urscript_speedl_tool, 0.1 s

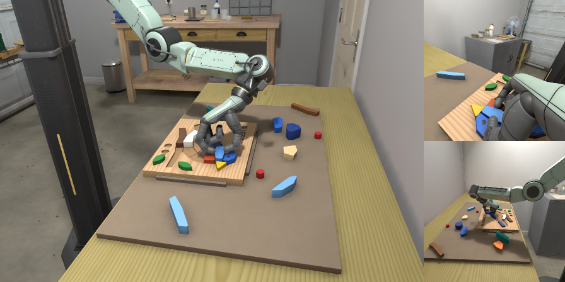R 3 458 785, 0 89 -46, -100 -2 -4, 11, tips 22 35 129, 24 75 131, 8 54 76, -14 52 67. Base. Camera 509, -2 47 88, 100 4 0

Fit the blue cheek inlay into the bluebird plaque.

speedl(in_tool([-0.003, 0.000, 0.005, 0.00, 0.00, 0.00]), a=5)
rq_move(255)
set_thumb([-0.001, -0.029, 0.010])
set_index([-0.006, 0.025, 0.012])
set_middle([0.000, 0.000, 0.000])
set_ring([0.000, 0.000, 0.000])
set_base([0.000, 0.000, 0.00])
